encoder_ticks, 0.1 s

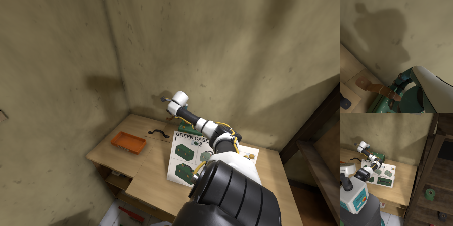R joints 8 60 79 28 -72 61, 403 -691 1016, 0 0 -100, 40 -91 0, 15, tips 15 30 124, 24 60 125, 6 59 126, -10 42 56, -22 42 51. Torso joints 451. Base. Head -54 37. Camera 41 -79 1568, 47 -65 -60, -81 -58 0
2135,2735,2947,2363,1227,2744,15,15,30,124,24,60,125,6,59,126,-10,42,56,-22,42,51,451,0,0,2048,1428,2466

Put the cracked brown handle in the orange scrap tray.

2135,2735,2947,2362,1226,2745,0,17,49,118,22,51,122,6,48,121,-10,43,56,-21,41,51,451,0,1,2118,1428,2466
